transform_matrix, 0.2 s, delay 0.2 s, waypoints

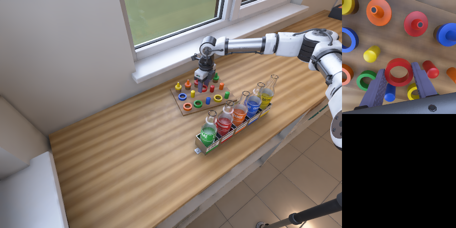R 786 -18 64, 1 0 -100, 34 -94 0, 43. Base. Camera 248 426 661, 59 -28 -76, -47 -88 -4
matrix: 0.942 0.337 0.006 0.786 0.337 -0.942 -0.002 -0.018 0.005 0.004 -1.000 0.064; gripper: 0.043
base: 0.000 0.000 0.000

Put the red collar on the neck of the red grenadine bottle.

matrix: 0.941 0.337 0.004 0.727 0.337 -0.941 0.003 0.004 0.005 -0.001 -1.000 0.132; gripper: 0.033
